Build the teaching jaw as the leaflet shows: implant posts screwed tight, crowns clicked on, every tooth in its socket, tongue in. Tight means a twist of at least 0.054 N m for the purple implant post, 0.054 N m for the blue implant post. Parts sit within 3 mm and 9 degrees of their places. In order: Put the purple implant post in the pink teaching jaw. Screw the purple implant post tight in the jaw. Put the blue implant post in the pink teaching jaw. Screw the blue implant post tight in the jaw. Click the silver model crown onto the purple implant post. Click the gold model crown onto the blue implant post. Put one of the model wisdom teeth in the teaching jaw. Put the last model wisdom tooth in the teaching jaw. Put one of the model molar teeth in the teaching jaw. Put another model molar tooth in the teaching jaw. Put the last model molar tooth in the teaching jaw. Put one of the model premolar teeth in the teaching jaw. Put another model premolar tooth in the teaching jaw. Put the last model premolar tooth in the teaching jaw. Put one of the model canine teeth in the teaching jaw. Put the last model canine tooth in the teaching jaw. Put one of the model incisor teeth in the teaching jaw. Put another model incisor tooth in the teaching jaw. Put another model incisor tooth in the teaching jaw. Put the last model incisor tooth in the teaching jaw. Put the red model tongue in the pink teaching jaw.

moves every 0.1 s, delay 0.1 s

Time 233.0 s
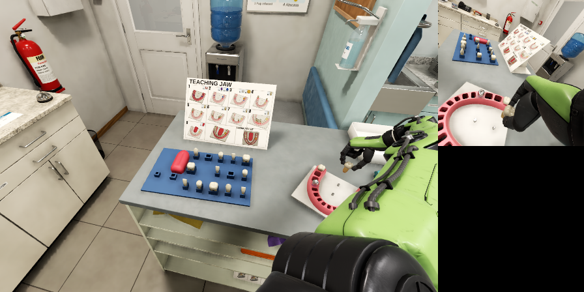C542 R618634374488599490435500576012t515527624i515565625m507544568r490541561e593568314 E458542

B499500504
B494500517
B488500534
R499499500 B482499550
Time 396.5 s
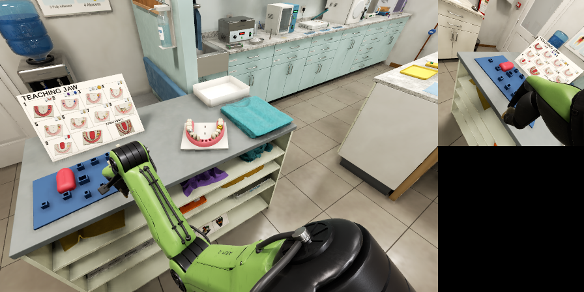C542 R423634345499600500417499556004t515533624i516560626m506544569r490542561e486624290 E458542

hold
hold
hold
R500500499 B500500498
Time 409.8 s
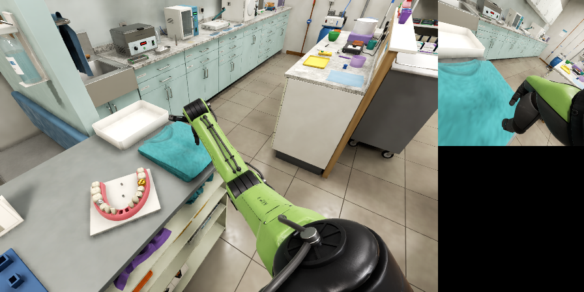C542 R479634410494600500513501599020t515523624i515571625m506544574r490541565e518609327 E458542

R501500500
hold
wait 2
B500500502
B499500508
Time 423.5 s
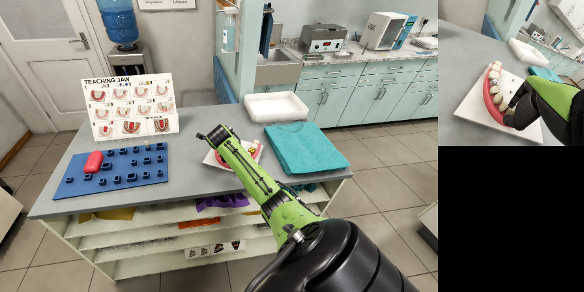C542 R508652400494600502553502585007t516530624i516558626m506544568r490542560e540618318 E458542

Rt500493500i499511499m500500502r500500501
Rt500494500i499511499r500499503
Rt500497500m500500502r500499504
Rm500500502r500499504
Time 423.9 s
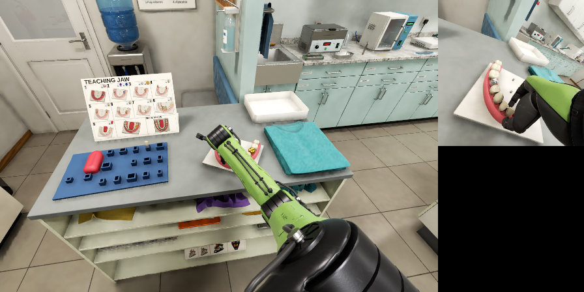C542 R508653400494600502553502585019t515523624i516570625m506544570r490541562e540618318 E458542

Ri499500500m500500502
Rm500500502
R500499500m500500502
Ri500499500
Rm500500502
R500496500
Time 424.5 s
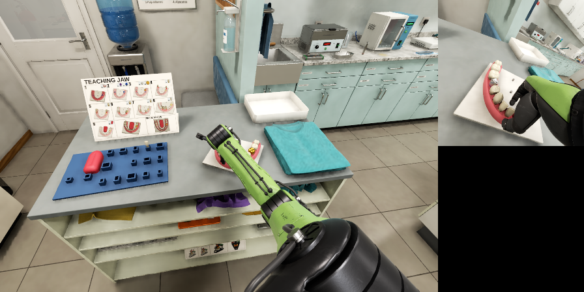C542 R508653400494600502553502585020t515523624i515571625m506544573r490540566e540618318 E458542

R500489500499500499500
R499478500499500498500
R499467500499500497500
R493463507499496497500
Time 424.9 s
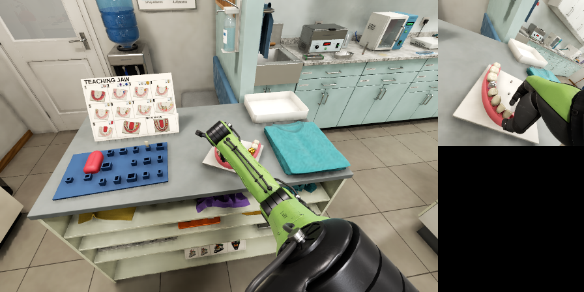C542 R508646400496600501553502585020t515523624i515571625m506544574r490540566e539616320 E458542

R483467521498488498500
R473478532498481498500
R465490539499476498500
R465498537501476497500
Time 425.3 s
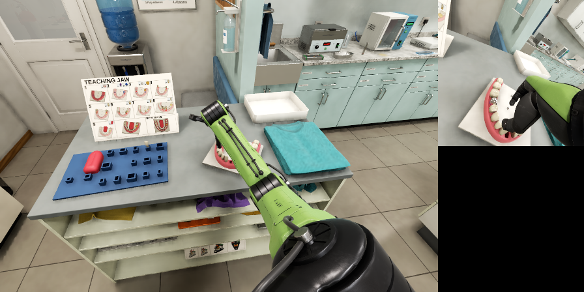C542 R500634410500600498535502594020t515523624i515571625m506544574r490540566e527607329 E458542

R469500532502478498500
R478500521502485498500
R490500509502493499500
hold
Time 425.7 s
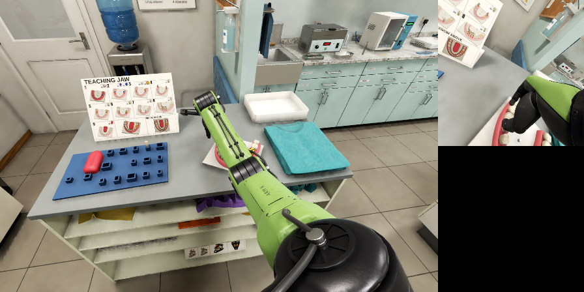C542 R489633422503600499508501600020t515523624i515571625m506544574r490540566e518601333 E458542

hold
R500500500
B503500505
B512500518
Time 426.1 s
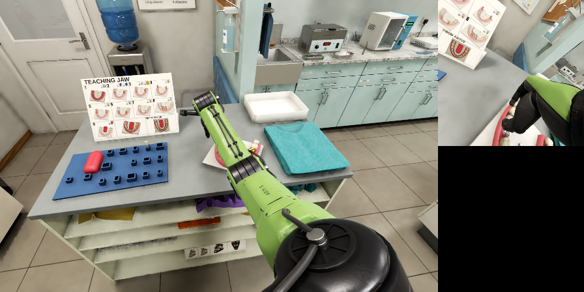C542 R488634422503600500507500600020t515523624i515571625m506544574r490540566e517601333 E458542

B524501533
R494502502 B535501543
B541501548
B541501551
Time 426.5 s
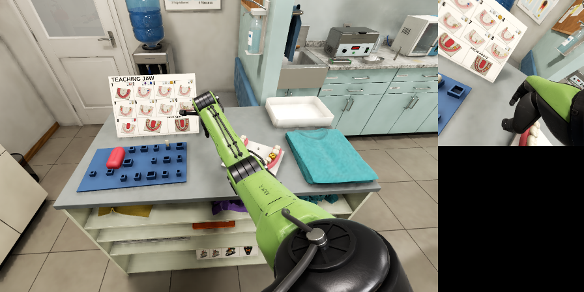C542 R488633422503600500507499600020t515523624i515571625m506544574r490540566e517601333 E458542

R501499499500500500500 B537501548
B529500537
B517499521
hold
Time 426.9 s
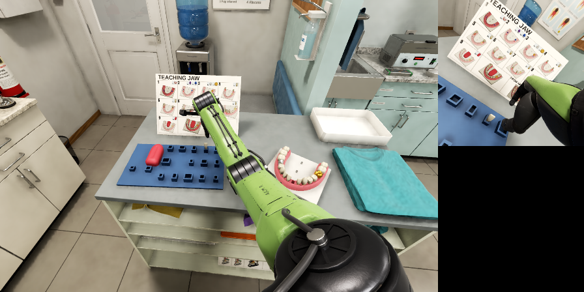C542 R489634422503600500507500600020t515523624i515571625m506544574r490540566e518601332 E458542

R505498498
hold
hold
R496501501500500500500
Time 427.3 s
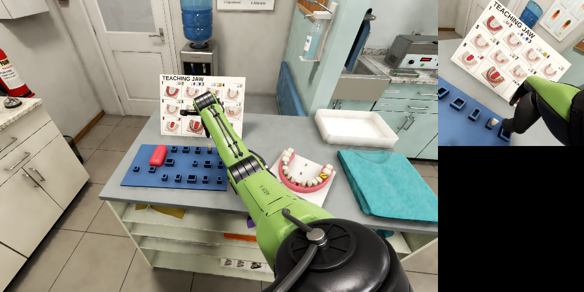C542 R488633422503600500508500600020t515523624i515571625m506544574r490540566e517601333 E458542

hold
hold
hold
hold
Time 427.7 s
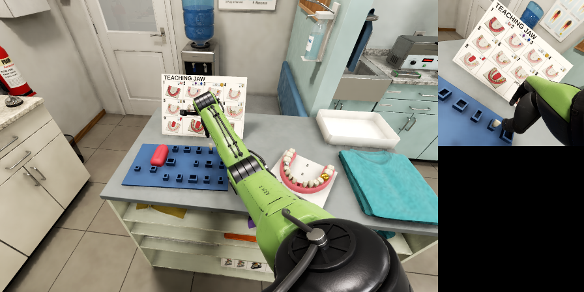C542 R488634422503600500508500600020t515523624i515571625m506544574r490540566e518601332 E458542

hold
R502518499 B500500500
R505535498500499499500
R505541498
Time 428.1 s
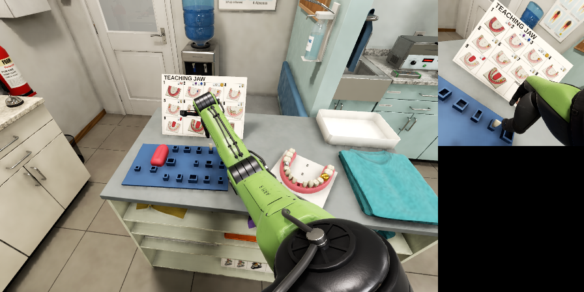C542 R489636422503600500508500600020t515523624i515571625m506544574r490540566e519602332 E458542

R502535500500499501500
R500527500
R500519499500500501500
R500510499
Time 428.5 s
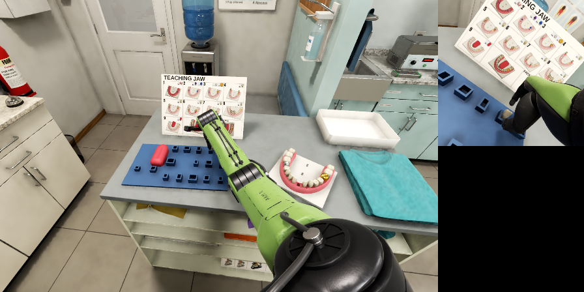C542 R490652421503600500506500600020t515523624i515571625m506544574r490540566e519606330 E458542

hold
hold
hold
hold
R500499501t500504500i500496500
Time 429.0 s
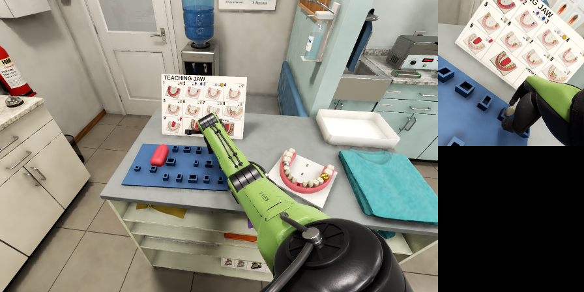C542 R490654421502600500506500600020t515523624i515571625m506544574r490540566e519606329 E458542

R500499501501500500500
Rt499504500i500496500
R500499500t499503500i500496500
Rt500503500i500496500
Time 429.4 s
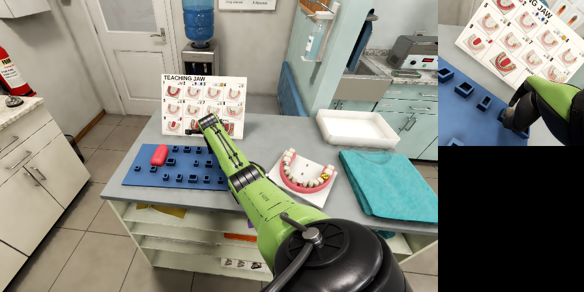C542 R490654422502600501506499600014t515527624i515567625m506544574r490540566e519606329 E458542

Rt500503500i500496500
Rt500504500i500496500
Ri500496500
Rt500503500i501495500
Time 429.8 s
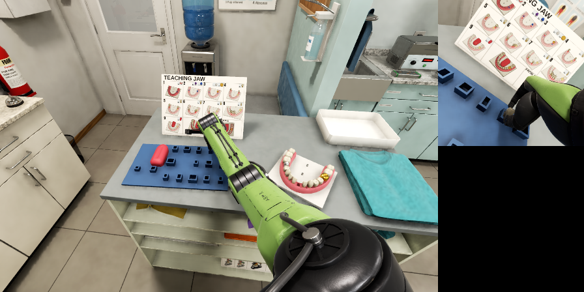C542 R490654422502600501506499600007t515531624i515562625m506544574r490540566e519606329 E458542

Rt500504500i501495500
Rt501500500i500499500
R500499500t500504499i500497499m500500498r500500499
R500496500m500500497r500500497
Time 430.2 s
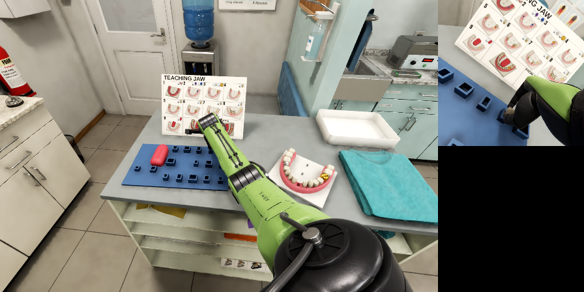C542 R490654422502600501506499600005t515532624i516559626m506544574r490540565e519606329 E458542

R500492500t500506499i501495499m500500497
R500491500t500505499m500500497r500500497
R500490500m500500497r500501498
R500490500500500499500
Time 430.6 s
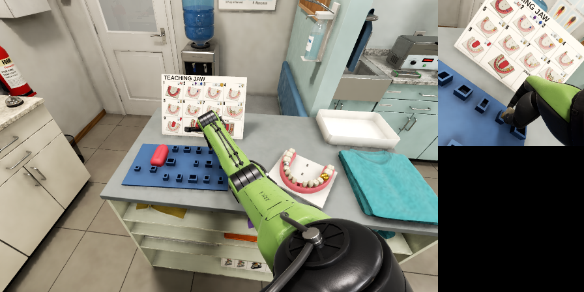C542 R490650422503600501507499600004t515533624i516559626m507544570r490541562e519606330 E458542

R500489500
R500483499
R499475500500500499500
R500468500499500499500
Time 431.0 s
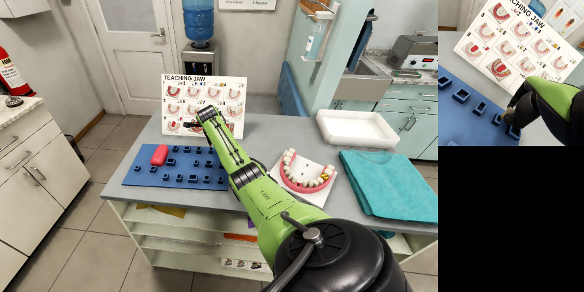C542 R490644422504600501507499600004t515533624i516559626m507544569r490541561e519605330 E458542

R500467499499500499500
R499478499
hold
R500500500500500500500
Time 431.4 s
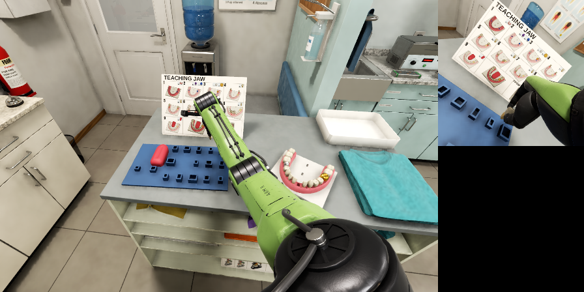C542 R490633422505600500507499600004t515533624i516559626m507544569r490541561e519602333 E458542

hold
R500500500
hold
R502500495500502500500
R507500484500505500500
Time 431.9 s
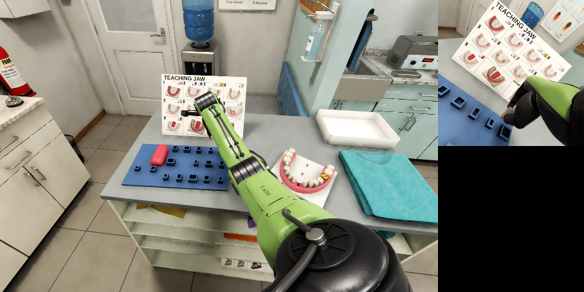C542 R490633421505600500507499600004t515533624i516559626m507544569r490541561e519602332 E458542

R510500477500506500500
R510500476500506500500
R508500483500505500500
R503500492
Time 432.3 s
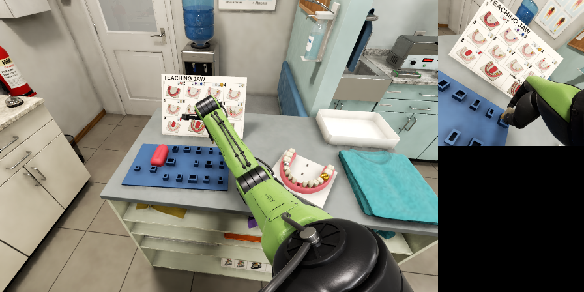C542 R494634412505600500515499599004t515533624i516559626m507544569r490541561e526609328 E458542

hold
hold
hold
B496500497
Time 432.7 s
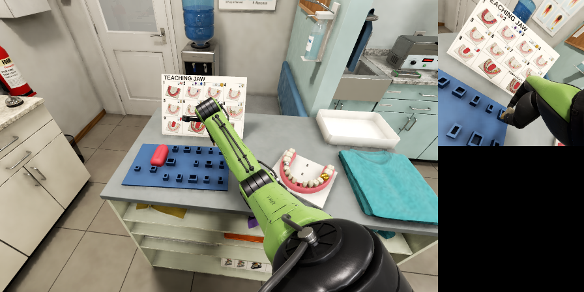C542 R494634411505600500517499599004t515533624i516559626m507544569r490541561e526609328 E458542

B486500487
Rt501504499m500500499r500500499 B472501473
R504498497 B459502459
R506497496 B449502451
